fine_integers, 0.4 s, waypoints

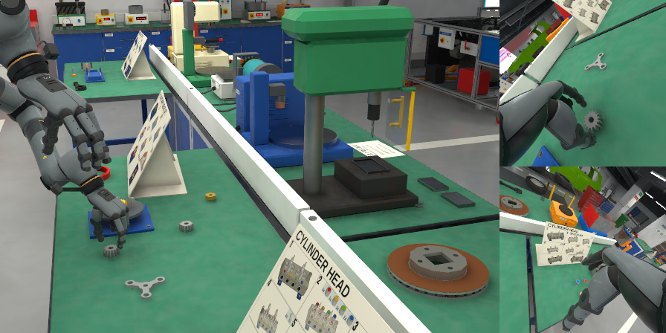R 480 -296 1256, 0 0 -100, 87 -50 0, 96, tips 17 -13 122, 29 106 123, 6 107 125, -18 107 121. L 416 161 862, 0 0 -100, -90 44 0, 34, tips 17 -12 123, 27 -81 125, 6 -44 75, -13 -40 66. Base. Camera 756 -1211 1559, 2 94 -34, 100 -2 -1
47959,-29559,125551,27153,15722,-31,9600,1684,-1271,12193,2906,10597,12349,560,10700,12461,-1797,10680,12108,41588,16129,86185,-16648,26631,-65,3432,1692,-1153,12333,2663,-8073,12467,560,-4398,7458,-1313,-4040,6622,0,0,0

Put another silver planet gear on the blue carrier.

47981,-29557,125540,27162,15689,-31,9600,1682,-1267,12195,2905,10593,12351,560,10697,12462,-1797,10676,12109,41597,16037,83994,-16653,26629,-80,3463,1697,-1126,12333,2646,-8093,12468,560,-4399,7469,-1335,-4066,6611,6,0,-1
